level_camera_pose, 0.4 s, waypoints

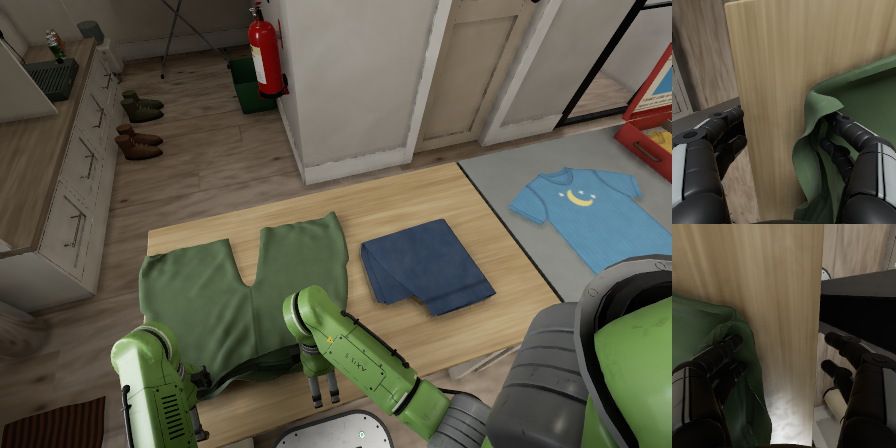R -33 794 150, 6 97 -24, 24 -24 -94, 90, tips 18 -53 146, 18 54 146, -18 53 146, -18 -54 147. L -299 794 84, 6 97 -23, -24 24 94, 90, tips 19 53 147, 18 -53 147, -18 -53 147, -18 53 147. Base. Camera 1648, 0 81 59, 100 0 0
R492698288506597476524476406090t500500500i500500500m500500500r500500500 L425699271506597477476524594090t500500500i500500500m500500500r500500500 B500500500

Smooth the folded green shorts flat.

R492699288506597476524476406091r500501499 Lr500499500 B490500500
